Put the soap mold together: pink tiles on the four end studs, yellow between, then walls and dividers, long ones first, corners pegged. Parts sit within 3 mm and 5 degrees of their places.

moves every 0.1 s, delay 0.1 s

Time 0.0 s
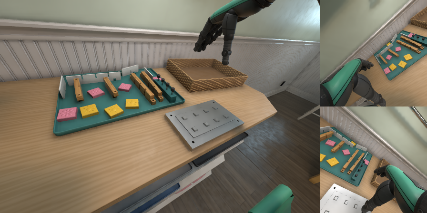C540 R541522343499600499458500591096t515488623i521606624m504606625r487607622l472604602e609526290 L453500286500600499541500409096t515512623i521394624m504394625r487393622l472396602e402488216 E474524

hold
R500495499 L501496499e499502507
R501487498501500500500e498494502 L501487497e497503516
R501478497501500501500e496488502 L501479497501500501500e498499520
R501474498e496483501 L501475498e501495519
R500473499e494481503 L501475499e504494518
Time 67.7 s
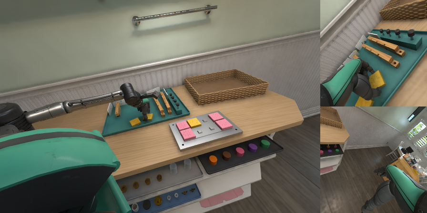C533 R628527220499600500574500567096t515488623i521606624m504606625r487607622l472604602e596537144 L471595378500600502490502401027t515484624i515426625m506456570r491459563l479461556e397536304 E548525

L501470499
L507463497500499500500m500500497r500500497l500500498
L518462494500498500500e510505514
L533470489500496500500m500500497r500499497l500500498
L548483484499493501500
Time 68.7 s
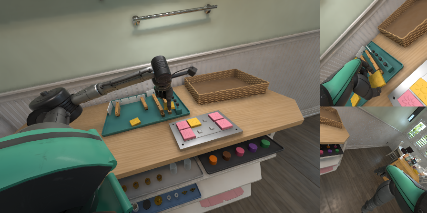C533 R628527220499600500574500567096t515488623i521606624m504606625r487607622l472604602e596536144 L504574367500600501506501400028t515483624i515425625m506456563r490458557l479459551e421539327 E548525

L561503480500492500500
L556512481500493500500
L547523483500495500500
L532526488500496500500
L517520494e519504500
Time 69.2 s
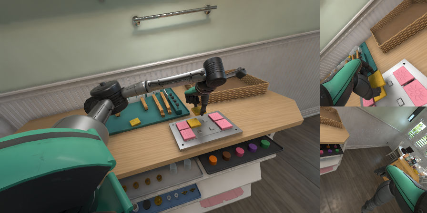C533 R628528220499600500574500567096t515488623i521606624m504606625r487607622l472604602e595537144 L536582355499600501520501402028t515483624i515425625m506455563r490457556l478458551e458544338 E548525

L505511498
hold
L499501500
hold
hold
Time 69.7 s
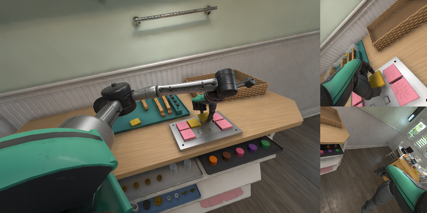C533 R628528220499600500574500567096t515488623i521606624m504606625r487607622l472604602e596537144 L539587355499600501521501402028t515483624i515425625m506455563r490457556l478458551e460545338 E548525

L500501500500499499500
L500503500
L500508500
L500511500
L500510500
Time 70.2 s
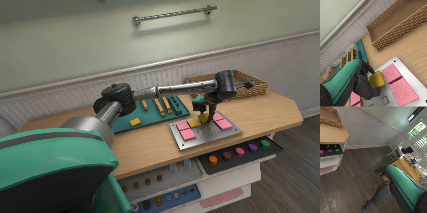C533 R628528220499600500574500567096t515488623i521606624m504606625r487607622l472604602e596537144 L540589355500600501522501402028t515483624i515425625m506455563r490457556l478458551e459546338 E548525

L499506500
L499502500
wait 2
Lt501491499i501509499
Lt501500500i500501500
Lt500501500i500499500
Lt500502500i500499500
Lt500502500i500498500
Lt500502500i500497500
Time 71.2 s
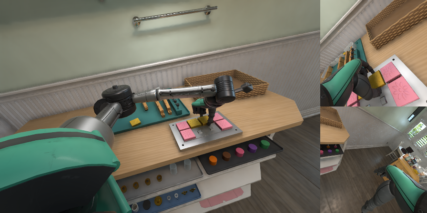C533 R628528220499600500574500567096t515488623i521606624m504606625r487607622l472604602e596537143 L539591355500600501522501402031t515486624i515423626m506455563r490457556l478458551e459547338 E548525

Lt500505500i500493500m500501504r500500503l500501503
Lt500503500i500495500m500500506r500501504
Lm500500506r500502507l501502506
Lm500500506l501501503
L500497500m500501505r500500504l500500502
L500493500m500501504r500500502l501501503
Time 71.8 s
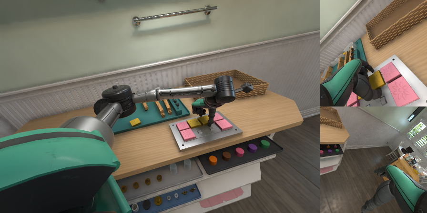C533 R628528220499600500574500567096t515488623i521606624m504606625r487607622l472604602e596537143 L539592355500600501522501402037t515489624i515417626m506456570r490459562l478460556e459547338 E548525

L497483502r500500502
L491471505r500500502l501501503
L482467511r500500502
L473474517501500500500
L473485517
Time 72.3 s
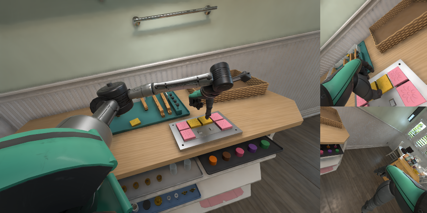C533 R628528220499600500574500567096t515488623i521606624m504606625r487607622l472604602e595537144 L534579358500600502522501402037t515489624i515417626m506457574r490459566l479461559e452542338 E548525

L481496511
L491501505
L497501502
hold
L500500500
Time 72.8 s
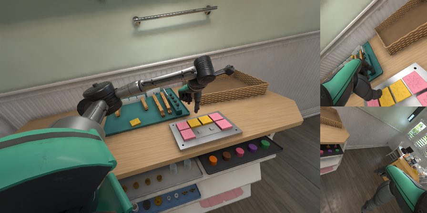C533 R628528220499600500574500567096t515488623i521606624m504606625r487607622l472604602e596537143 L527577363500600502522502402037t515489624i515417626m506457574r490459566l479461559e447542337 E548525

hold
Li500499500m500500501
Lt500505501i502493501m499499512
Lt500513501i505487501m498489532
Lt500519499i506481499m499461547
Lt500518497i506484497m501440538
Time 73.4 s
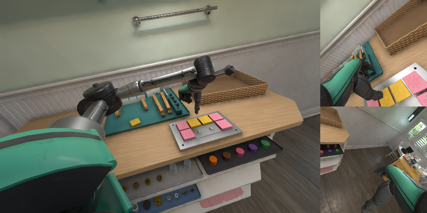C533 R628528220499600500574500567096t515488623i521606624m504606625r487607622l472604602e596537143 L527577363500600502522502402052t515498626i518407627m505453596r490459566l479461559e447542337 E548525

Lt500511498i505490498m502454520
Li503496499m502474502
Lm500489499
hold
L498498501t500495501i500509501m500507500
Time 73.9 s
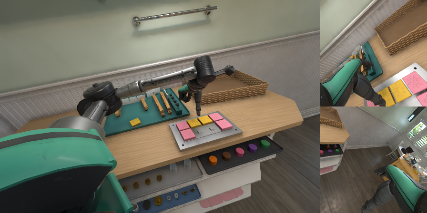C533 R628528220499600500574500567096t515488623i521606624m504606625r487607622l472604602e596537143 L527577363500600502522502402096t515512623i524394624m506396625r490459566l479461559e447542337 E548525

L494494504t500490501i500512501m500513500
L483493511t500485501i500512500
L468496520t500486500i500511499m500511500
L455499527501500500500t500488500i500512500m500512500
L448499532t500487500i500513500m500512500
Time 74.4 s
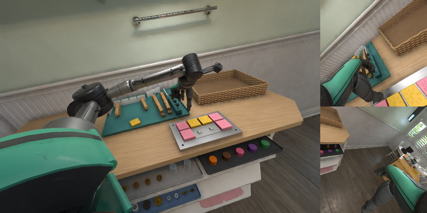C533 R628528220499600500574500567096t515488623i521606624m504606625r487607622l472604602e595537143 L517575369500600502522502402070t515496624i524411625m506411625r490459566l479461559e440541335 E548525

L445499534501500501500t500486500i500513500m500512500
L444499535t500488500i500512500m500512500
L444500535t500490500i500512500m500512500
L444500535501500500500t500491500i500511500m500512500
L444499535t500491500i500511500m500512500e475497481
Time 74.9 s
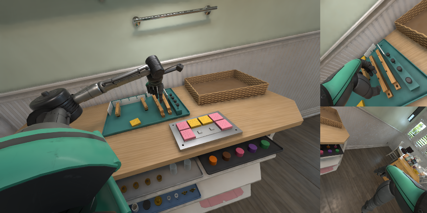C533 R628528220499600500574500567096t515488623i521606624m504606625r487607622l472604602e596537143 L484576391499600503522503402030t515477624i524432625m506432625r490459566l479461559e414538323 E548525

L445499535502500500500t500490500i500505500m500505500e479500484
L445499535t500497500i500504500m500504500
L445499534t500496500i500502500
L444500534501500501500t500499500i500501500
L444500535502500501500t501493498i499503499m500504499r500500499l500500499
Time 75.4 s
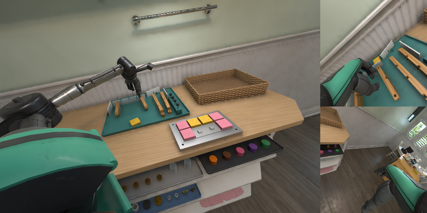C533 R628527220499600500574500567096t515488623i521606624m504606625r487607622l472604602e596536144 L457575408499600505521505402015t515470624i524439625m506439625r490459566l479461559e407537316 E548525

L447505533t500499500i500501500m500501500r500501500l500499500
L452514530t500494498i500503499m500503499r500500499l500500499
L464518523t499501501i500499501m500499501r500500501l500500501
L479517514
L491512506
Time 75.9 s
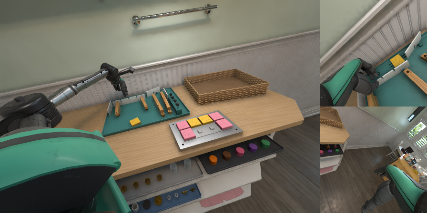C533 R628527220499600500574500567096t515488623i521606624m504606625r487607622l472604602e596536144 L431581424499600506521506402010t515466624i523440626m506441625r490460566l478461560e407537316 E548525

L498505502501500501500m500499500
hold
hold
hold
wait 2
L501500500
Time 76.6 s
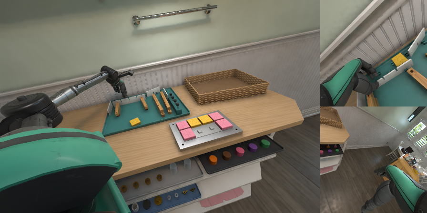C533 R628527220499600500574500567096t515488623i521606624m504606625r487607622l472604602e596536144 L431583425498600507521507403012t515467624i523440626m506440625r490460567l478461560e407537316 E548525

hold
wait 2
L500501500
L501504500
L501510500
L500513500
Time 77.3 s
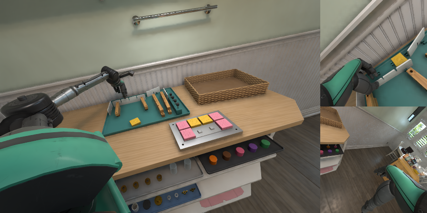C533 R628527220499600500574500567096t515488623i521606624m504606625r487607622l472604602e596536144 L431584425498600507521507403012t515467624i523440626m506440625r490460567l478461560e408537317 E548525

L499511500
L500507500
hold
L500500500
hold
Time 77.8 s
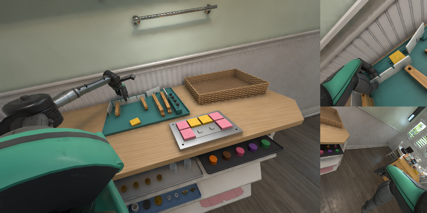C533 R628527220499600500574500567096t515488623i521606624m504606625r487607622l472604602e596536144 L431589425498600507521507403012t515467624i523440626m506440625r490460567l478461560e408537317 E548525

hold
Lt500497500i500504500m500503500
Lt500494500i500506500m500505500
Li500506500m500505500
Lt500495500i500507500m500506500
Lt500495500m500506500
Lt501495498i500503498m500502498r500500499
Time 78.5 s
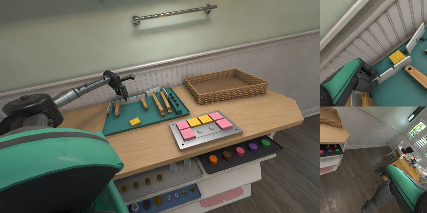C533 R628527220499600500574500567096t515488623i521606624m504606625r487607622l472604602e596536144 L431588425498600507521507403001t515462625i524446627m506445626r490460567l478461560e408537317 E548525

Lt501488495i499505497m500503497r500500497l501500498
Lt502482492i498508495m499506495
L500499500r500500497l501499497
L500495499t502484494i497510496r500500497l501500497
L500488499m500507497r500500497
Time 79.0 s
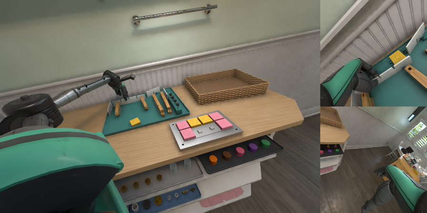C533 R628527220499600500574500567096t515488623i521606624m504606625r487607622l472604602e596536144 L431588425498600507521507403000t515460624i524446625m506446625r490460563l479460557e408537317 E548525

L500476500r500500497l500500498
L499467499500501499500r500500497l500500498
L495469494500503499500e494501494
L489477486500506500500r500499497l500499498e487502486
L480488473500513500500
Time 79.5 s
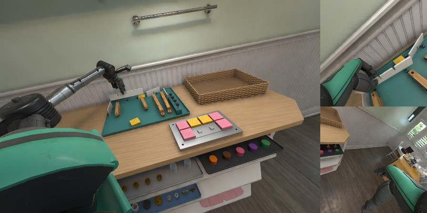C533 R628527220499600500574500567096t515488623i521606624m504606625r487607622l472604602e596536144 L430575423499600507518507402000t515460624i523446625m507446625r490460559l479461554e406537315 E548525

L470497461500520500500
L463500453500523500500i498509497r500499498l500499498
L461500450500525499500e473508448
L461500449500526499500e480514453
L462501449499526499500r500499499e486516459
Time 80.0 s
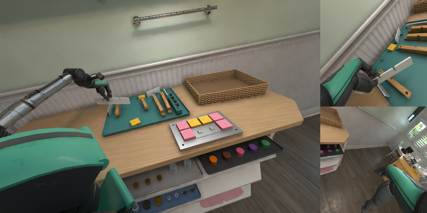C533 R628528220499600500574500567096t515488623i521606624m504606625r487607622l472604602e596537144 L412573401502600508479508403000t515460624i523446626m507446625r490458556l478459551e392539294 E548525

L461501449499526499500e491517465
L461501449499526499500e495517472
L462505450499525500500
L465510455499523500500
L474520466499518499500
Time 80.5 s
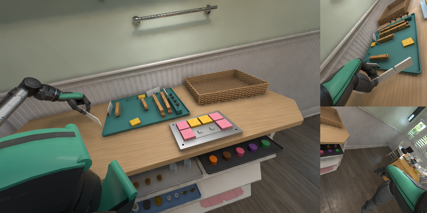C533 R628527220499600500574500567096t515488623i521606624m504606625r487607622l472604602e596537144 L392574373505600507437508423000t515460624i523446626m507446625r490458556l478459551e387548275 E548525

L483528478499512499500
L491524489499506500500
L497515496
L499507499
hold
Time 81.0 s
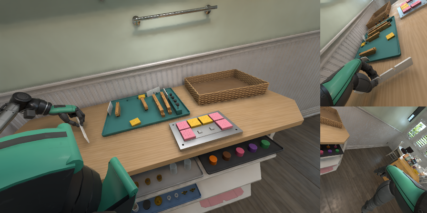C533 R628527220499600500574500567096t515488623i521606624m504606625r487607622l472604602e596537144 L385585365507600505426508433000t515460624i523446626m507446625r490458556l478459551e388553271 E548525

hold
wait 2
L499501501499498500500
L499503501498497499500
L499506500
L500508500
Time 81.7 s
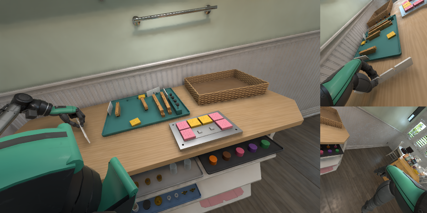C533 R628527220499600500574500567096t515488623i521606624m504606625r487607622l472604602e596537144 L385587365507600504428508431000t515460624i523446626m507446625r490458556l478459551e388553271 E548525

L500507500
L500505500
hold
hold
Lt502488496i499507497m499506497
Lt501496499i500502499m500502499
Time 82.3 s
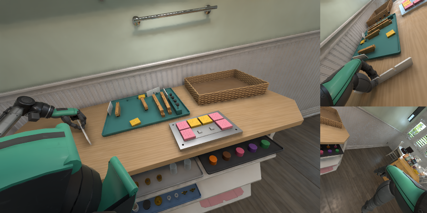C533 R628527220499600500574500567096t515488623i521606624m504606625r487607622l472604602e596537144 L385589365507600504428508431000t515460624i523446626m507446625r490458556l478459551e388554271 E548525

Lt500501500i500499500m500499500
Lt500501500i499498500m500498500
Lt500502500i499498500m500498500
Lt500502500i500498500m500498500
Lt500506500i500493500m500495500r500501502l500501501
Lt500505500m500495500r500503503l501502503
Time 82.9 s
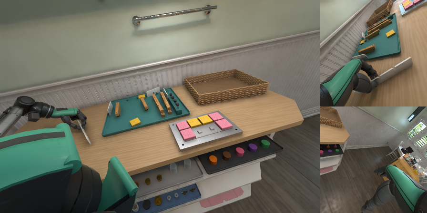C533 R628527220499600500574500567096t515488623i521606624m504606625r487607622l472604602e596537144 L385589365507600504428508431004t515463624i523444626m507443625r490458556l478459551e388554271 E548525

Li500496500r500501506l501502505
Lr500501504
L500499500r500500503
L500494500r500500502l500500502
L501488501r500500502
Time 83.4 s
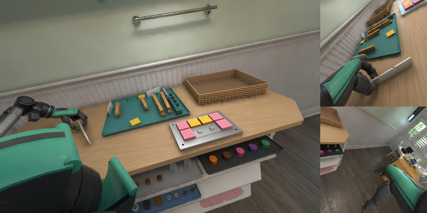C533 R628527220499600500574500567096t515488623i521606624m504606625r487607622l472604602e596537144 L385589365507600504428508431014t515468624i523438626m507438625r490460562l479461556e388554271 E548525

L504484504500498500500r500500502l500500502
L509483509500496500500r500500502l500500502
L517488519500493501500r500500502
L523496526500491501500r500500502l500500502
L519501522500492500500
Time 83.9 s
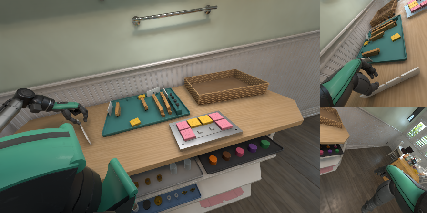C533 R628527220499600500574500567096t515488623i521606624m504606625r487607622l472604602e596537144 L389582370507600504432507427014t515468624i523438626m507438625r490460565l478461559e387551273 E548525

L512503513500495500500
L505502505
hold
hold
hold
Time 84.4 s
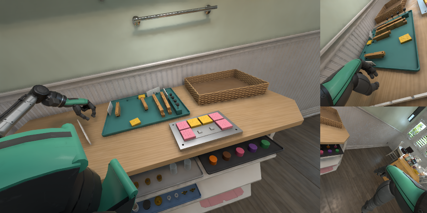C533 R628527220499600500574500567096t515488623i521606624m504606625r487607622l472604602e596537144 L395583376506600504439507421014t515468624i523438626m507438625r490460566l478461560e388550276 E548525

hold
hold
hold
L499500500
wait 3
Lt500505501i500493501m499503498
Lt500518503i499479503m498514486
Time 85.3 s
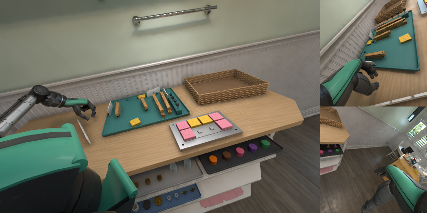C533 R628527220499600500574500567096t515488623i521606624m504606625r487607622l472604602e596537144 L395583376506600504438507421014t515468624i523438626m507438625r490460566l478461560e388550276 E548525

Lt500533502i498465501m499520467
Lt501536498i495465497m500512459
Lt501528496i495476495m501503467
Li494489496m501499482
Lm501500492
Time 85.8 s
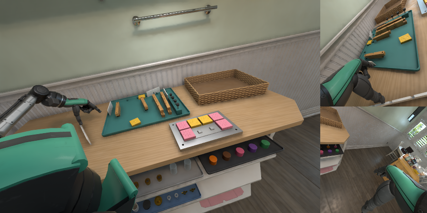C533 R628527220499600500574500567096t515488623i521606624m504606625r487607622l472604602e596537144 L395583376506600504438507421067t515508624i518396625m506456580r490460566l478461560e388550276 E548525

hold
hold
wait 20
L503494504500498500500t500493501i500510502
L509489509500496500500t500487501i500516502
L521490522500492501500t500485501i500517501
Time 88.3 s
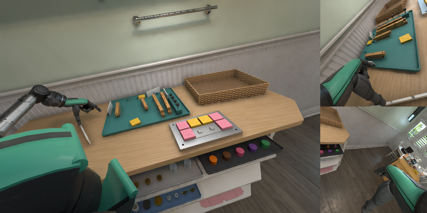C533 R628527220499600500574500567096t515488623i521606624m504606625r487607622l472604602e596537144 L396581378506600504440507420065t516508624i515400625m507456575r490460566l478461560e388549277 E548525

L532494534500487501500t500487500i500513500
L540497543499484501500t500488500i500512500
L545499548499482501500t500486500i500513500e510485536
L546499550500481501500t500487500i500512500e515488541
L546499550500481501500t500489500i500512500e521489546
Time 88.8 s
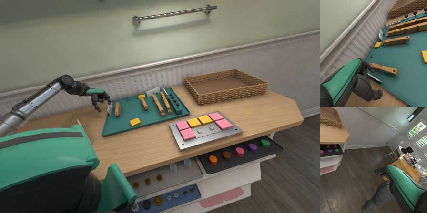C533 R628528220499600500574500567096t515488623i521606624m504606625r487607622l472604602e596537144 L413580395504600503460504408035t516489624i515421625m507456575r490460566l478461560e391543289 E548525

L547500550500481502500t500491500i500511500e528491550
L547499550500481502500t499492500i500510500e535493550
L546499549500481501500t500491500i500505500
L546500549500481501500t500499500
L542501546501482501500t501494498i501508498m500500498r500500499l501500499
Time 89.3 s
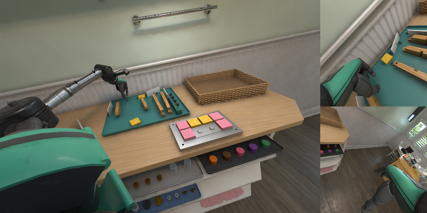C533 R628527220499600500574500567096t515488623i521606624m504606625r487607622l472604602e596536144 L438579422501600502494502400013t515474625i515436625m507456574r490460566l478461560e407538316 E548525

L536503539501484501500t500497500i500501500m499500500r499500500l501500500
L524507525500489501500t500495499i500504499l500500499
L513510513501495501500t500491498i501507498m500500498r500500498l500500498
L503507505501498501500t500499500i500498500m500500501r500500501l500500501
Lt500498500i500502500m500500499r501500500l501500500
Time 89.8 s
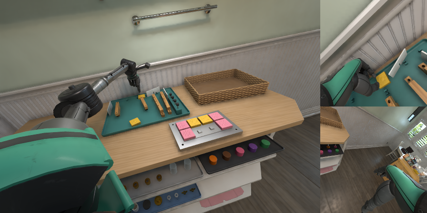C533 R628527220499600500574500567096t515488623i521606624m504606625r487607622l472604602e595536144 L454582439500600501517501402003t515468623i516442624m506456574r490460565l479461559e432540333 E548525

Lt500504502i499494502m500500501r500500502l500500501
Li499496501
L500500501m500500501
L501501503t500501500
L501503505
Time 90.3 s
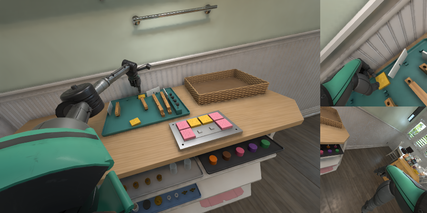C533 R628527220499600500574500567096t515488623i521606624m504606625r487607622l472604602e596536144 L454583439499600501518501402006t515469625i515438625m506456574r490460566l478461560e433540333 E548525

L501508505501499500500
L501513502
L499516500500500500500e500501500
L499516500
L500510500
